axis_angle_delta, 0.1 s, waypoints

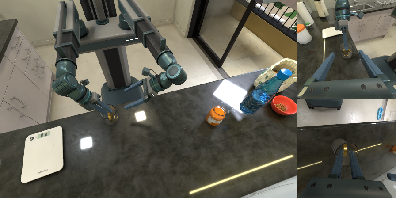R 606 -73 87, 8 41 -91, 16 90 41, 20. L 622 35 178, -15 -83 -53, -98 18 0, 80. Camera 997 30 704, -54 15 -83, 28 96 -1

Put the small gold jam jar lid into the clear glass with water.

right position: -0.1 0.0 0.7; rotation: 0.98 -0.19 0.01 4.1
left position: 0.0 0.0 0.1
